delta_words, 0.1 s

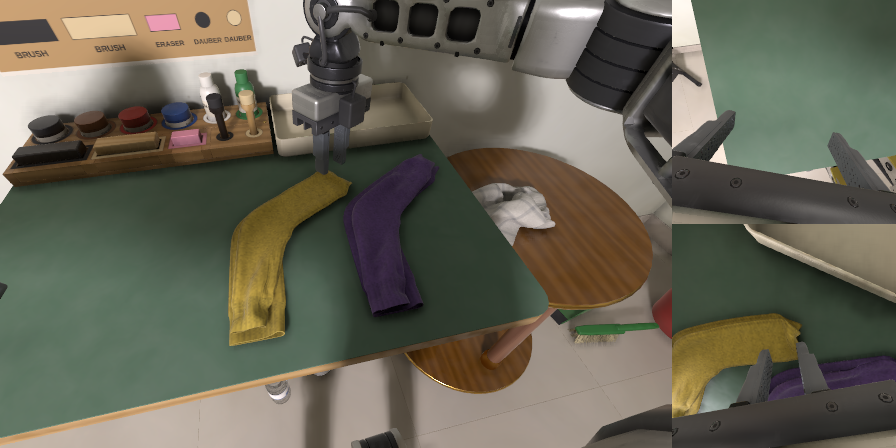R -8 315 418, -5 100 -5, 68 7 73, 30. L -378 261 161, 4 97 25, 99 0 -15, 110. Base. Head -15 48. Camera 1149, 0 74 67, 100 0 0

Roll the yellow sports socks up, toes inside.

R left 2 up 1 near 2 cw 3 tipright 1 open 40 L right 0 B500500500
